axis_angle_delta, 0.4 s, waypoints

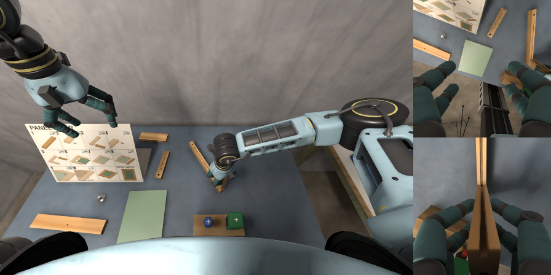R 330 -56 150, 1 -1 -100, 52 -85 1, 13, tips 19 -14 130, 19 15 131, -19 15 130, -19 -14 131. L 357 272 451, 0 0 -100, 35 -94 0, 68, tips 19 42 131, 19 -42 131, -19 -43 131, -19 42 131. Base. Head 0 55. Camera 123 1 722, 57 0 -82, 0 -100 0

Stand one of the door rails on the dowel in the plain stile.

right position: 0.0 0.0 -1.8; rotation: -0.12 0.98 0.14 0.2; gripper: 0.0; thumb: 0.0 2.7 -1.5; index: 0.0 -4.0 -2.8; middle: 0.0 -3.9 -2.6; ring: 0.0 3.9 -2.8
left position: 0.1 0.0 0.0; rotation: 0.16 0.99 -0.05 0.1; gripper: 6.8; index: 0.0 0.0 0.0; middle: 0.0 0.0 0.0; ring: 0.0 0.0 0.0
base: 0.0 0.0 0.0
head: 0.2 0.0
